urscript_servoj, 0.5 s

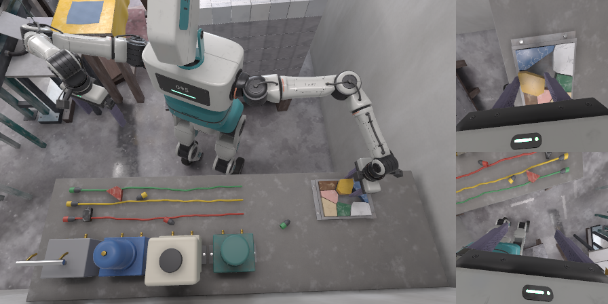R joints 125 53 -85 115 -55 109 -111, 330 -220 325, 0 0 -100, 0 -100 0, 128. L joints 74 116 -93 76 102 -74 73, 137 737 54, 0 0 -100, 91 42 0, 67. Torso joints 381. Camera 621 348 1120, -37 -13 -92, -37 93 2
servoj([2.1891, 0.9194, -1.4918, 2.0067, -0.9629, 1.9032, -1.9337]) # right
rq_move(0) # right
servoj([1.2869, 2.0329, -1.6271, 1.3276, 1.7750, -1.2997, 1.2676]) # left
rq_move(121) # left
set_torso([0.381])

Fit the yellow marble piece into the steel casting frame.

servoj([2.1892, 0.9204, -1.4916, 2.0074, -0.9629, 1.9032, -1.9340]) # right
servoj([1.2896, 2.0255, -1.6442, 1.3215, 1.7794, -1.2854, 1.2652]) # left
rq_move(140) # left
